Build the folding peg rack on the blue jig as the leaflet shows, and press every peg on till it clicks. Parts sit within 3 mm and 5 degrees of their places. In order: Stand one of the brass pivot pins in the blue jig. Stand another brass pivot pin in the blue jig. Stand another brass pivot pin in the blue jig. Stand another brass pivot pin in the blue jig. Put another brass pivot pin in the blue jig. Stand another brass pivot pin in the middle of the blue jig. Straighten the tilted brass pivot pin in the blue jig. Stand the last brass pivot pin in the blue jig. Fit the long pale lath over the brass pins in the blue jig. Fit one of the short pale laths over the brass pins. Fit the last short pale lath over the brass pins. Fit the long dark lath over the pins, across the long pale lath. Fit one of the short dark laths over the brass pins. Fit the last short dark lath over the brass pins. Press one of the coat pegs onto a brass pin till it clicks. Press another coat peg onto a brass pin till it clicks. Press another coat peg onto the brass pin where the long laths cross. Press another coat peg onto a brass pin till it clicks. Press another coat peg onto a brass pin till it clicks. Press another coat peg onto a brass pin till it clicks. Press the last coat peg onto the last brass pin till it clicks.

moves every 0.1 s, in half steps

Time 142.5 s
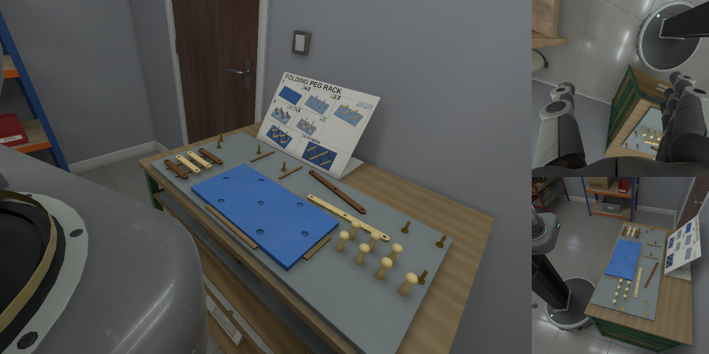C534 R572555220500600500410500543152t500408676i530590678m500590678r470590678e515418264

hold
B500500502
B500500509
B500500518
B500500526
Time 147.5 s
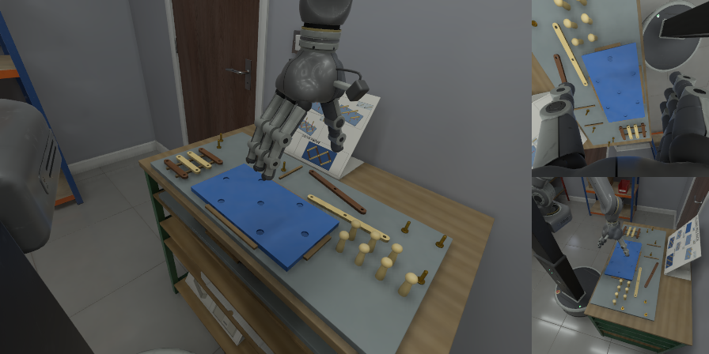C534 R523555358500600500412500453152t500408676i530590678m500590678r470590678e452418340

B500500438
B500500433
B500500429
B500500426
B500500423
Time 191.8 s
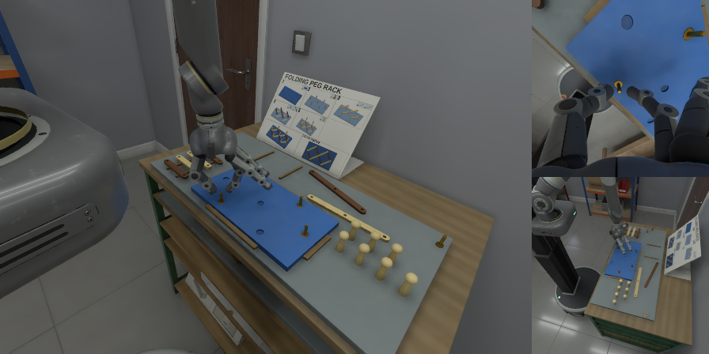C534 R476602391509600500599491508021t500477675i530623659m500521678r470625657e465437366

R490490556
R486494576e518518508
R486496590
R486498599
R483500601
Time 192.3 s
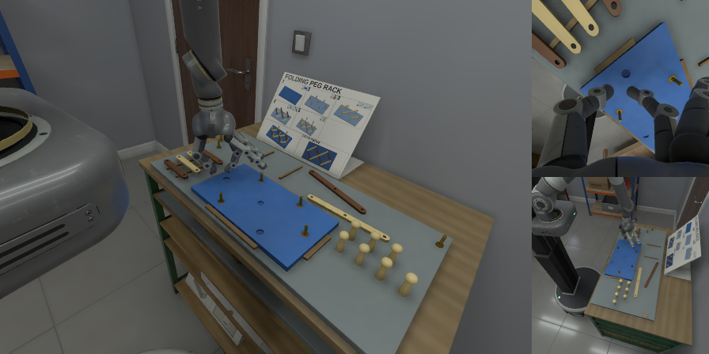C534 R472600416509600499599491508021t500477675i530623659m500521678r470625657e468442369

R481500603
R483500604
R484500603
R483500601
R483500601503500500500
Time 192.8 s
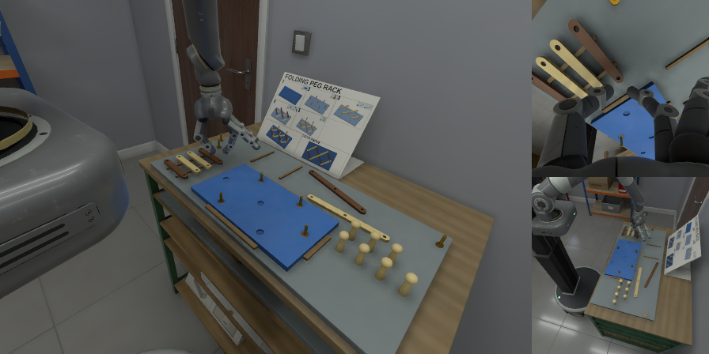C534 R468600442508600499599492508021t500477675i530623659m500521678r470625657e466456378

R484500603e492562532
R484500600e486566532
R486502593501500501500
R488502580
R490502565
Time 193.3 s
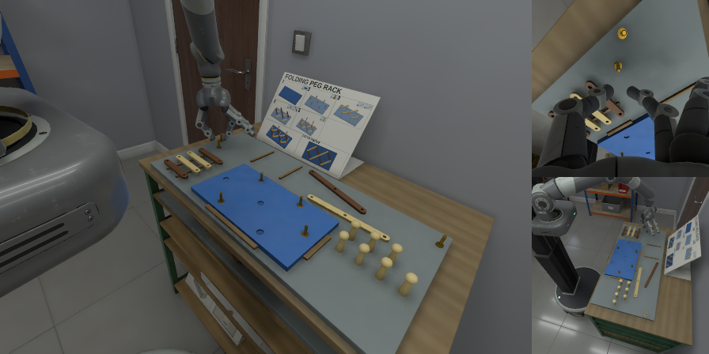C534 R463600470508600499599493508021t500477675i530623659m500521678r470625657e461475387

R493504545
R496506528
R500504514
R501500504
hold
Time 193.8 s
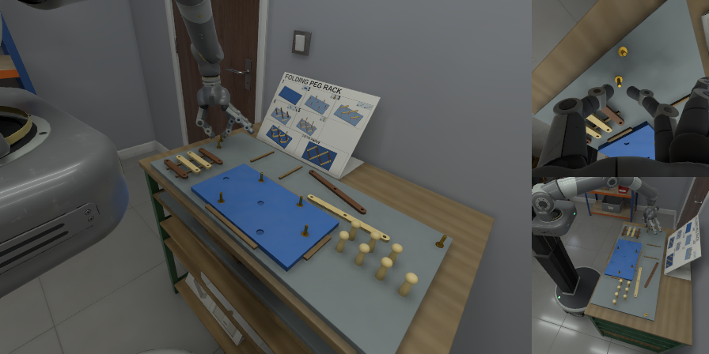C534 R462601475508600500599492508021t500477675i530623659m500521678r470625657e458483390

hold
hold
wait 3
R500508500
R500518500503500500500
R501528499
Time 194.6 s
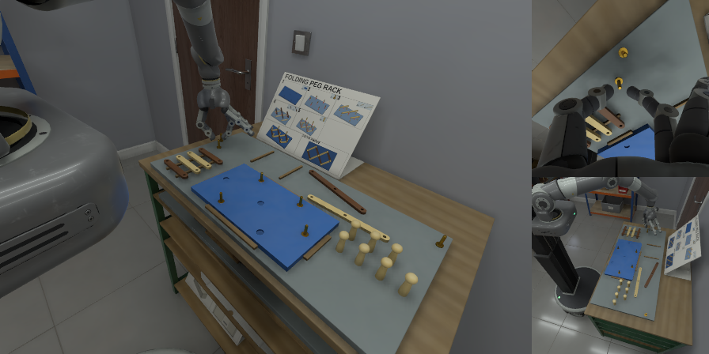C534 R462604475508600501599492508021t500477675i530623659m500521678r470625657e458483390

R501532499t500503500i500502498m500496500
R500528500t500504500m500495500
R499518501
R500508500t500504501m500495500
Rt500504500m500495500
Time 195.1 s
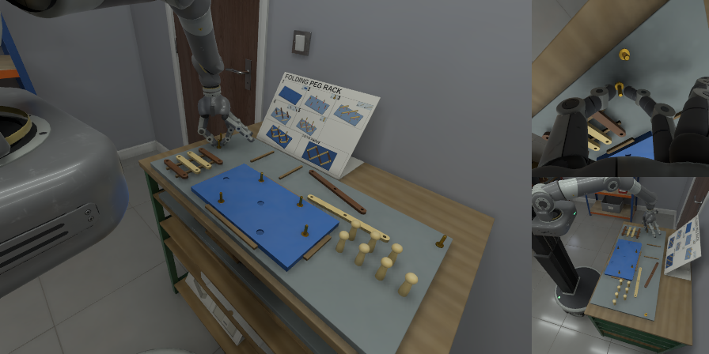C534 R463609475508600501599492508012t500480676i530622660m500516678r470625657e458488391

Rt500504500m500495500
Rt500505500m500495500
Rm500495500
Rt500501499m500497498
Rt500504498i500500499m500492496r500495504
Rt500507497i500496504m500487494r500493506
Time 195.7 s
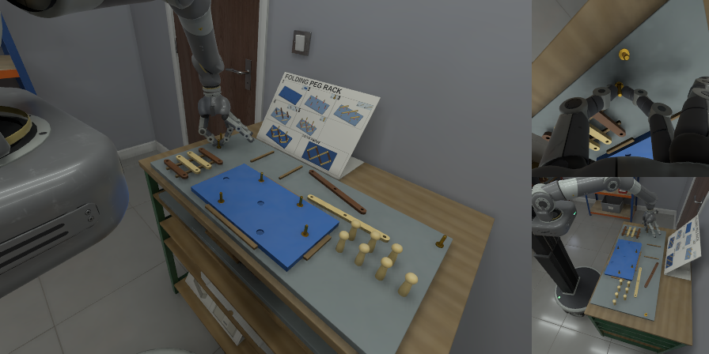C534 R463609475508600501599492508004t500484676i530620661m500511678r470622659e458488391

Rt500508497i500493506r500492506
R500488500t500508497i500493506r500492506
R502474496i500493505m500488495r500492506
R505460482t500508497i500494504r500492505
R510456464r500492505
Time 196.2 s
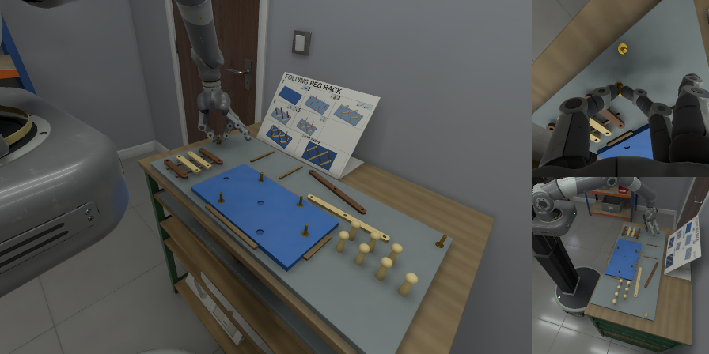C534 R463603473508600502599492508003t500484676i530607671m500510678r470609668e459482389

R516460438r500492505
R520472416i500502498r500492505e535414464
R524486403r500492504
R526496399r500491504
R526500396
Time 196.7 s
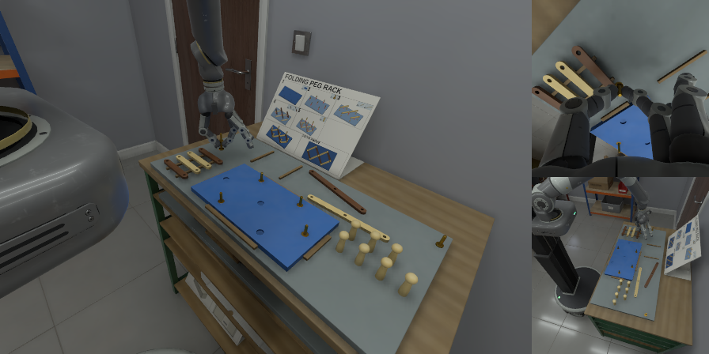C534 R469598448508600502599492508003t500484676i530602674m500510678r470597675e467459380

R524500397
R524500400
R523500404
R520502419
R518502434
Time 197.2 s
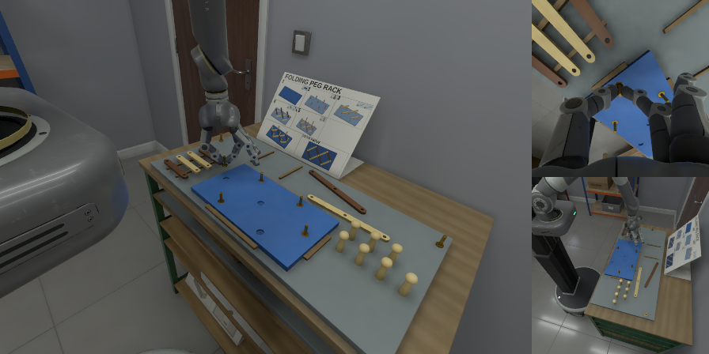C534 R475598422508600502599492508003t500484676i530602674m500510678r470595676e470445370

R513504455
R506506475e510496493
R502506487
R502502496
hold
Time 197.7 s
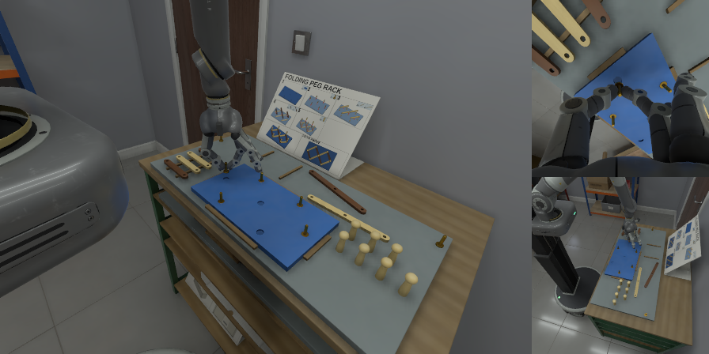C534 R477599417508600501599492508003t500484676i530602674m500510678r470595676e472444368

hold
R499500501
hold
hold
hold
R500506500
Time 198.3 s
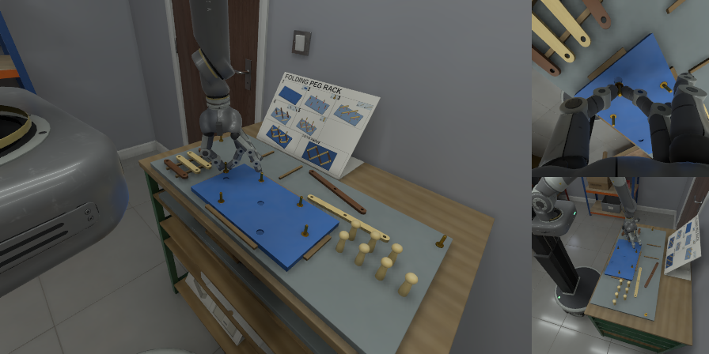C534 R477599417508600501599492508003t500484676i530602674m500510678r470595676e472444368

R500514500499500501500
R500522500
R500524500501500501500
R499520499
R500512500
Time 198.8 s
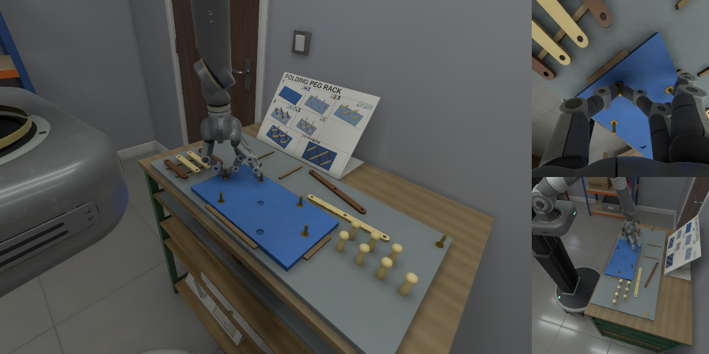C534 R477605417507600501599493508003t500484676i530602674m500510678r470595676e472448371

R501510501
R501510499t500506498i500505497m500491497
Rt500502499i500502499m500497499
Rt500499500i500501500m500501500
Rt500497500i500499500m500502499
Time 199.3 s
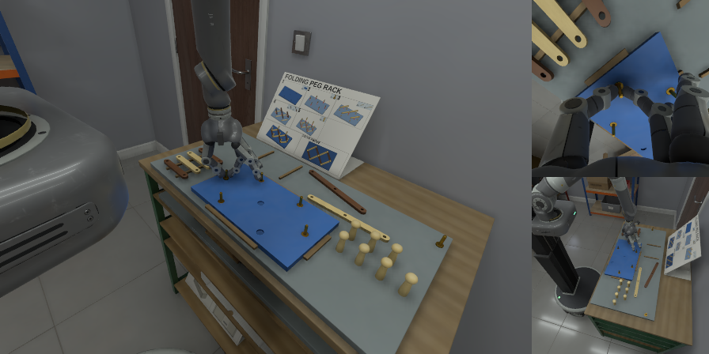C534 R477606417507600501599493508005t500484675i530602674m500513678r470595676e472449372

R499504501t500496500m500502499
Rt500495500i500497502m500503500
Rt500493500i500510494m500508500r500513493
Rt500495500i500515490r500520489
Ri500515489m500505500
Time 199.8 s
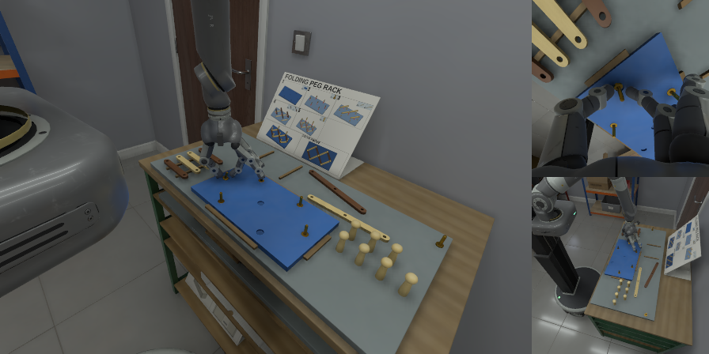C534 R477607417507600501599493508020t500477675i530611668m500520677r470610668e472449372

Ri500508494r500516489
R501500499i500505496r500511492
Ri500505496r500508493
Ri500505496
Ri500505496r500501499
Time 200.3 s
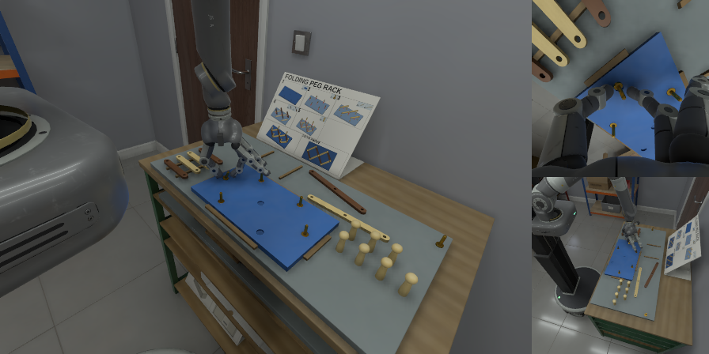C534 R477607417507600501599493508021t500476675i530616664m500521678r470621660e472449372

Ri500505496r500503497
Ri500505496r500503497
Ri500505495r500505496
R500498500i500504496r500503497
R500488500i500505496
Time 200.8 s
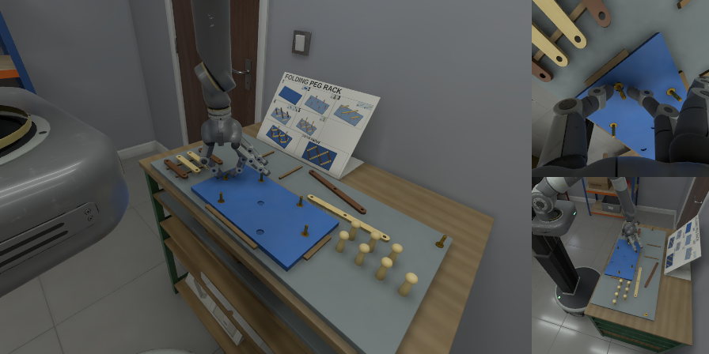C534 R477606417507600501599493508021t500476675i530620661m500521678r470621660e472449372

R499478501i500505496r500505496
R497476506r500505496
R497478514
R495484532
R490490553
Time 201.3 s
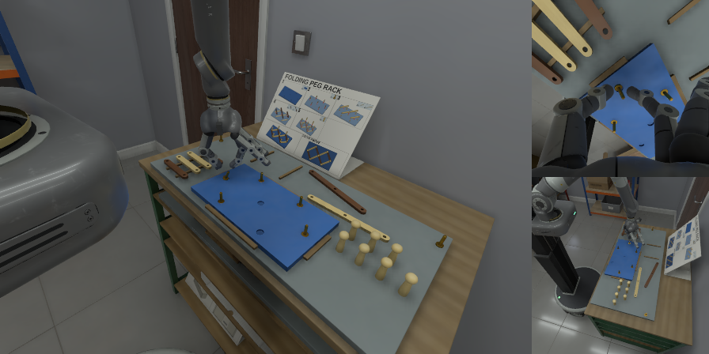C534 R476601421507600502599493508021t500476675i530623658m500521678r470624658e472447370

R486494573503500500500
R483496587506500500500
R480498596506498500500e494538525
R481498600507498499500e491544528
R481500600508500500500
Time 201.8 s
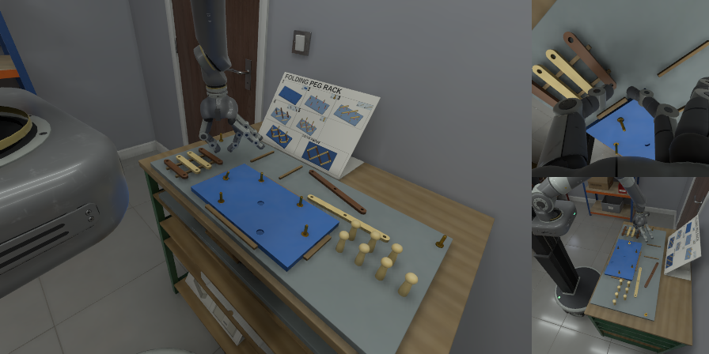C534 R471600448507600506599493508021t500476675i530623658m500521678r470624657e470456377

R479500600508500500500
R481500600508500500500
R480500601508498500500
R481500597507498499500
R482502591507500499500
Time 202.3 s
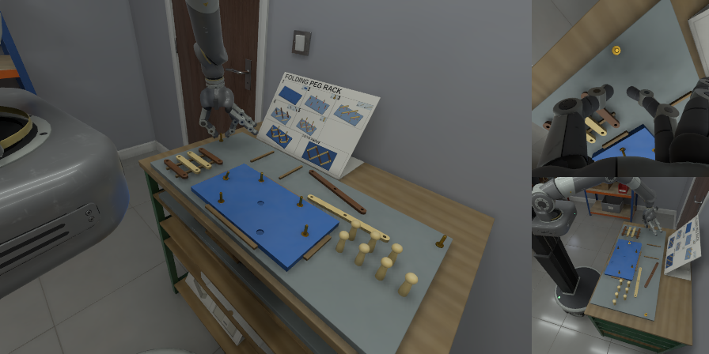C534 R465600476506599511599493508021t500476675i530623658m500521678r470624657e464473386

R483502579507500499500
R488502563
R493504545
R495506527
R498504513503500500500
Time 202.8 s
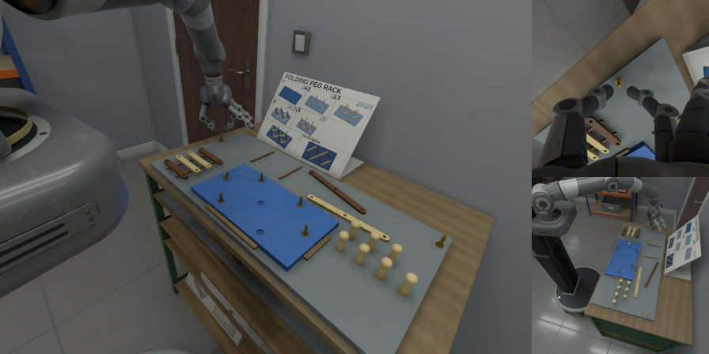C534 R463601490507599514599492508021t500476675i530623658m500521678r470624657e457489391

hold
hold
hold
hold
hold
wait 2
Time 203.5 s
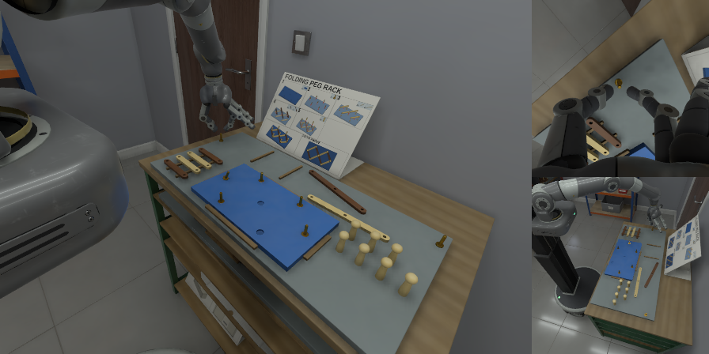C534 R463601490506599514599492508021t500476675i530623658m500521678r470624657e457489391

R500508500
R503518500
R501528499
R500532500t500503500m500497500
R500528500t500504500m500496500
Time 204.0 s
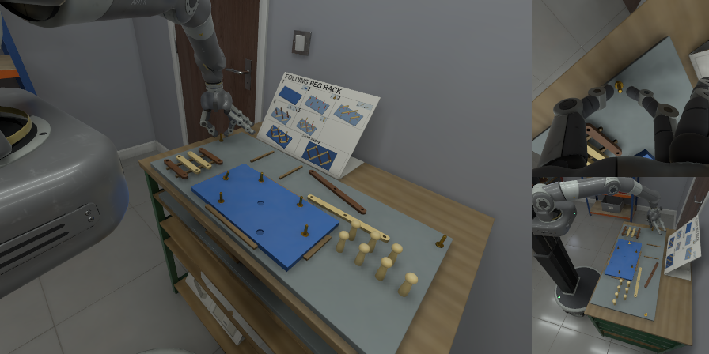C534 R463607490506599514599492508021t500477675i530623658m500521678r470624657e457494391

R500518500
R500508500t500504500m500496500
Rt500504500m500496500
R501500501t500504500m500496500
Rt500504500m500496500
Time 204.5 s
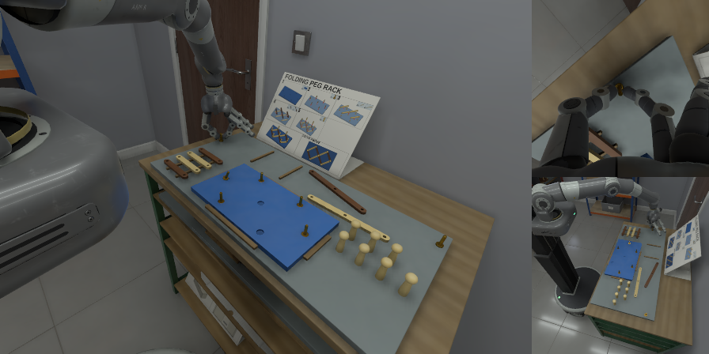C534 R463609490506599514599492508008t500483675i530623658m500514678r470624657e456496392

Rt500504500m500496500
Rt500504500m500496500
Rt500501499i500501499m500496498
Rt500504498i500498502m500492496r500496503
Rt500507496i500493506m500488494r500493506
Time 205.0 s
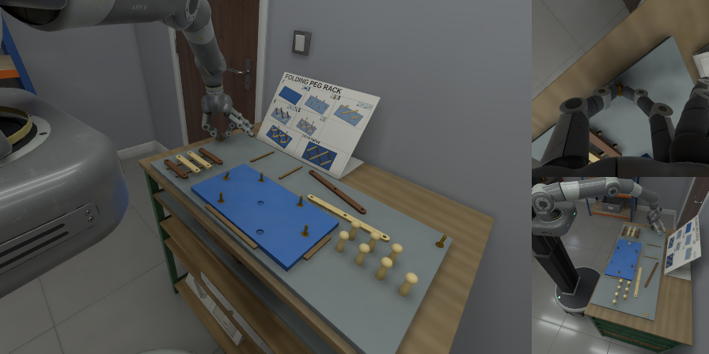C534 R463609490506599514599492508004t500484675i530622660m500512677r470622659e456496392

Ri500491507m500489495r500493506
R500492500t500508497i500490507r500492506
R500480497i500493505m500489496r500492506
R505468490t500507498i500492505r500492506
R511458473i500492505r500492505e524434488
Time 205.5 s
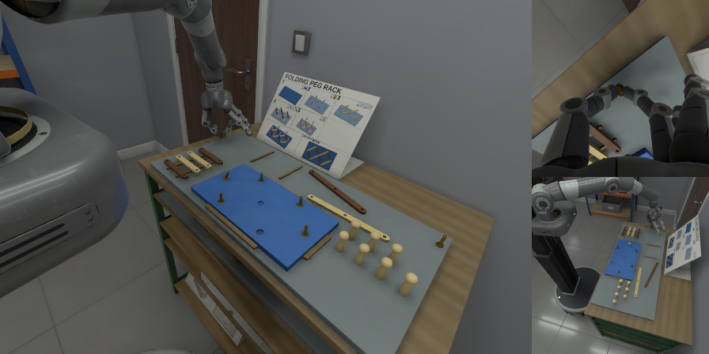C534 R463604488507599515599492508003t500485675i530608670m500512677r470611668e457492391

R520458451500502500500i500492505r500493505e535414481
R530466430500504500500i500494504r500495503e542404469
R537480413499506501500
R538492406499506501500i500498501r500500499
R538498401497504500500t500507497i500501499r500499500
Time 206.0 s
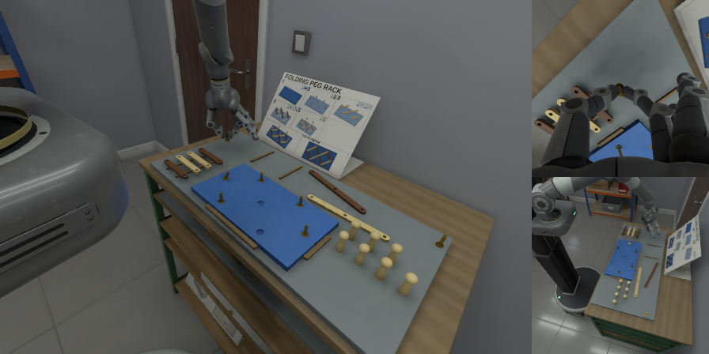C534 R473598466507599515600492504003t500485675i530600674m500512677r470604672e468467383

R538500401497504500500i500501499r500496502
R541500401499506501500i500499500r500494503
R541500401499506501500
R541500401497506500500i500497501r500496502
R541500401497506500500i500496501r500496502e522460462
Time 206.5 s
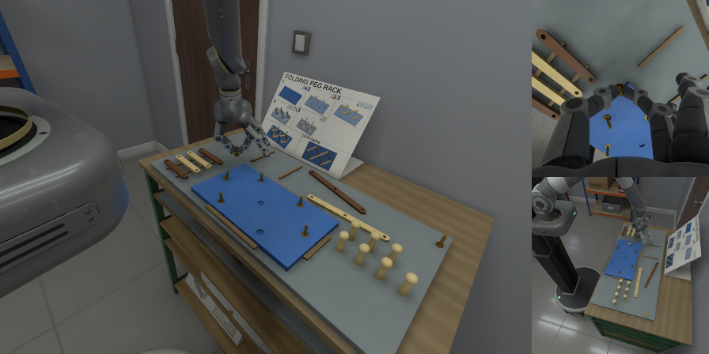C534 R484598439508599514600492499003t500485675i530598675m500512677r470598675e474451372

R540500402500506500500e524462461
R540500402500506500500i500497501
R540500402499506501500
R540500402499506501500
R540500402497504500500
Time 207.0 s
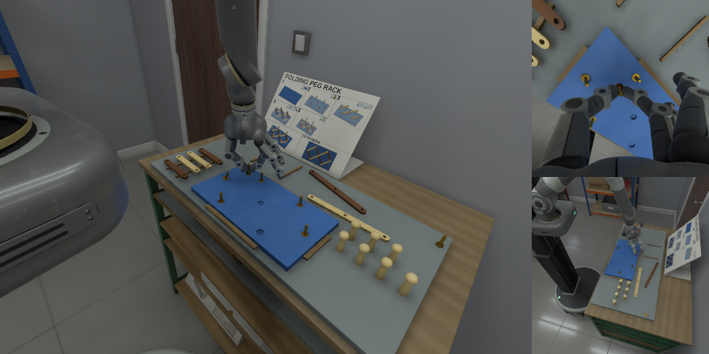C534 R495598411508599514599492493003t500485675i530595676m500512677r470595676e479441362

R540500405499504499500
R535502415500504500500
R529504429
R523504446497502500500
R515506464
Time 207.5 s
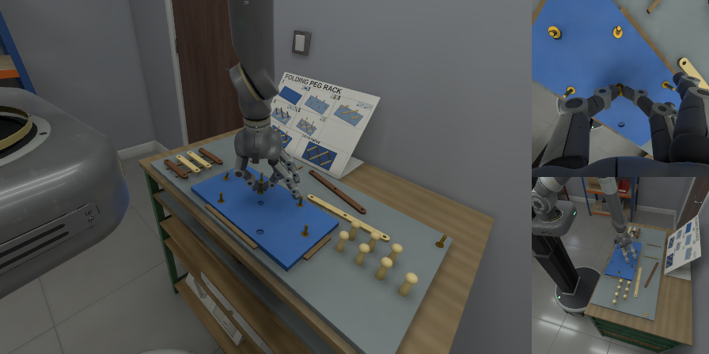C534 R503599392509599513599492491003t500485675i530595676m500512677r470595676e483437355

R506504480
R503502492
hold
hold
R500500500
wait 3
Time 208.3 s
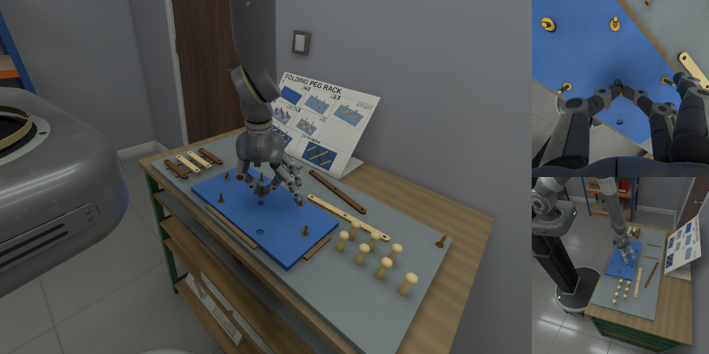C534 R504599389509599513599492491003t500485675i530595676m500512677r470595676e484437354

R497508500
R499516499
R500520500501500499500
R500520500
R499518499
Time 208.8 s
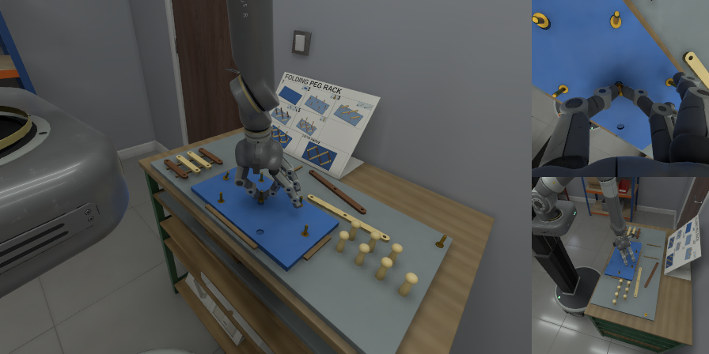C534 R504604389509599513599492491003t500485675i530595676m500512677r470595676e482440359

R500514500
R500512500
R500510500t500505498m500491496
Rt500502499m500497499
Rt500499500m500501500
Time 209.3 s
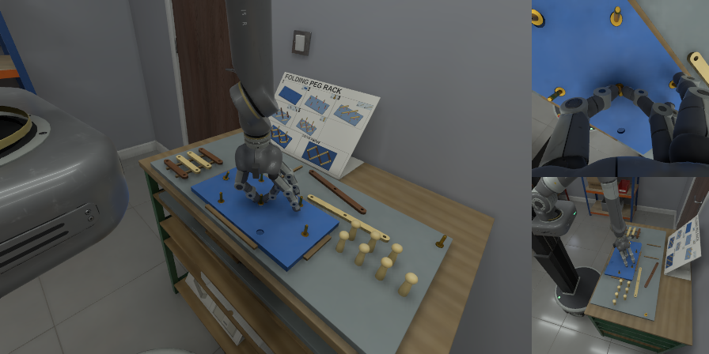C534 R504607389510599513599492491004t500485675i530595676m500512678r470595676e482443361

R500500500t500498500m500502500
Rt500497500m500503500
Rt500496500m500504500
Rt500494500i500514493m500507500r500514492
Ri500517491r500520488
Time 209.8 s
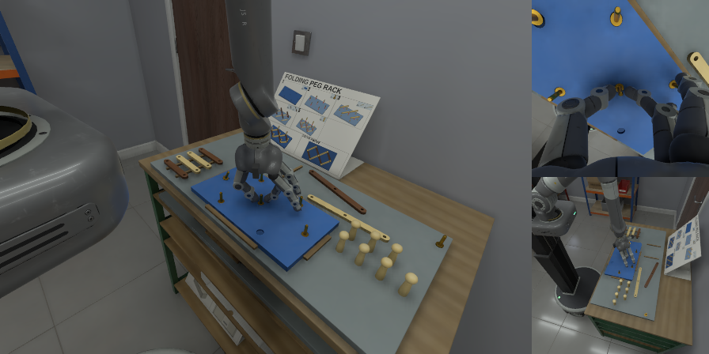C534 R504607389510599513599492491016t500479675i530602673m500519678r470602673e482443361

Rt500496500i500517490r500522486
Ri500516489r500515489
Ri500513490r500510492
Ri500509493
hold
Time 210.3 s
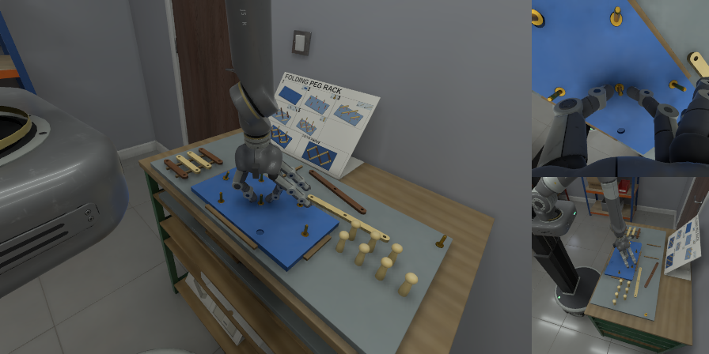C534 R504607389510599513599492491021t500477675i530624657m500521678r470624658e482443361

Ri500502498r500502498
hold
Rr500501499
hold
R500498500
R500488500
R500478500t500495500m500505500
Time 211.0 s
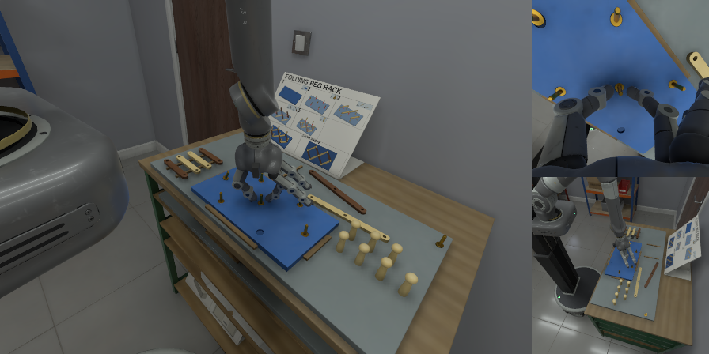C534 R504606389510599513599492491021t500477675i530624657m500521678r470625657e482442361

R496466504499502501500t500487500m500513500
R491460508498506504500t500479500m500521500
R482462519498514507500t500478500m500522500
R474470527497520508500m500515500e514486474
R465480536495524510500
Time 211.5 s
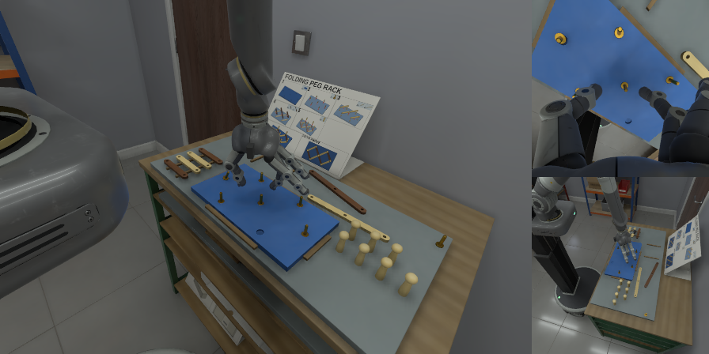C534 R500596393507599511598496481068t500454676i530624657m500545678r470625657e484435352

R460486543495526513500
R458492545497528514500
R456496547498528513500
R455500548498526513500
R450500549498526513500
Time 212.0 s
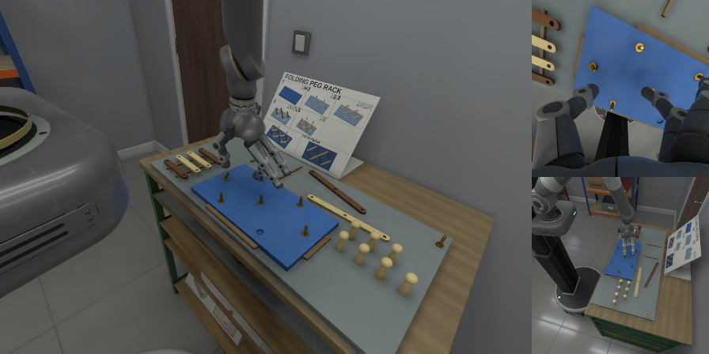C534 R488594406497600507589506455073t500451676i530624657m500547678r470625657e484438355

R452500548500526511500
R455502545500522511500
R462504538501516510500e504518513
R469504532503512506500e502514511
R478504523501508504500e497510511
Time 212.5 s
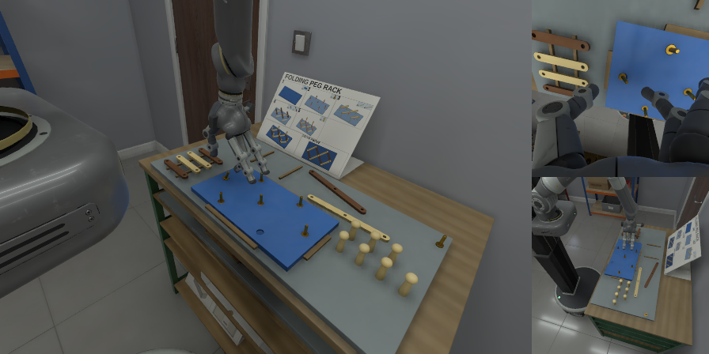C534 R476595417490599508578513439074t500451676i530624657m500547678r470625657e483442360

R485504517e495508510
R493510507e500510508
R499516501e503510509
R501520499e503514509
R501522499e503514509
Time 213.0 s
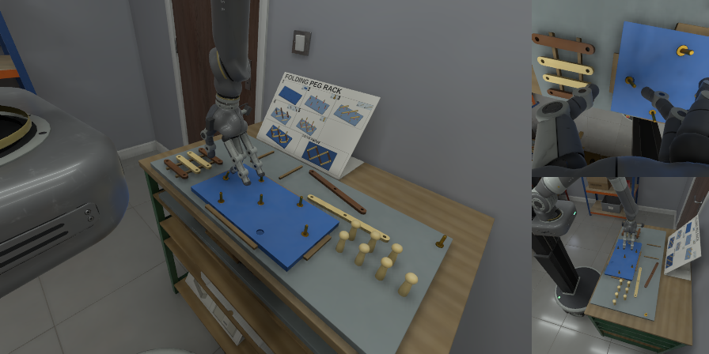C534 R474598419489599508577514438074t500451676i530624657m500547678r470625657e483445363

R500518500e503512509
R500514500e501510507
R500510500e501506504
Re499500501
hold
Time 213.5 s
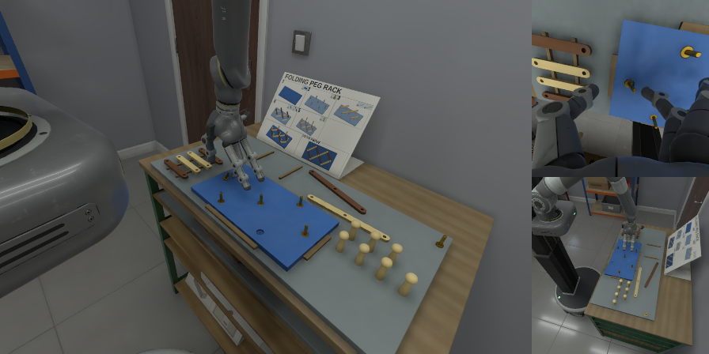C534 R474602420489599509577514438074t500451676i530624657m500547678r470625657e483447364

hold
R496498501
R491500505
R488500508
R490500510
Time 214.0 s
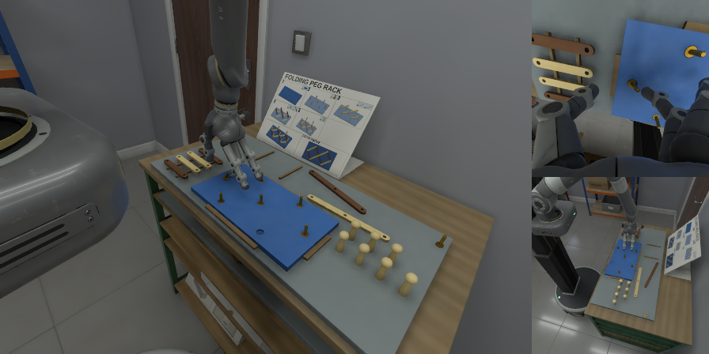C534 R472602421489599509577514438074t500451676i530624657m500547678r470625657e482447365

R491500508
R491498505
R499492501
R507486496
R506476495
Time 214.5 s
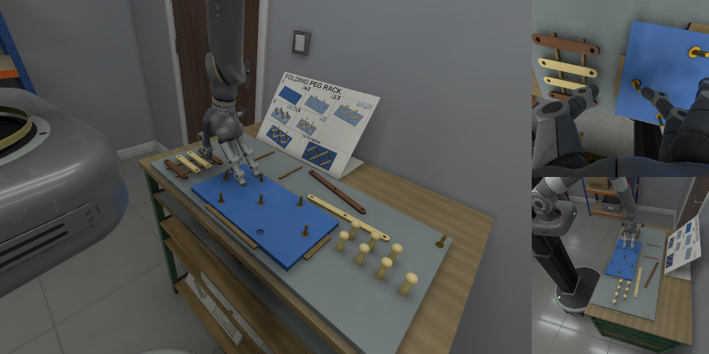C534 R471600422489599508577514438074t500451676i530624657m500548678r470625657e481446365

R503470497
R500474500
R500480500
R500490500
hold
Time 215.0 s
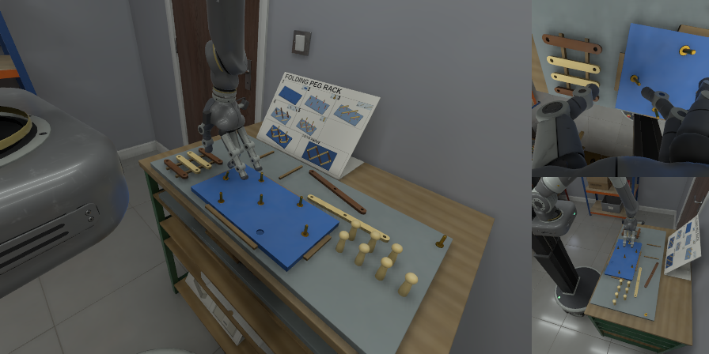C534 R472594421489599509577514438074t500451676i530624657m500548678r470625657e480442362

hold
hold
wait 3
R501492499499500499500
R501486499499502496500
R503490497496504493500e483490502
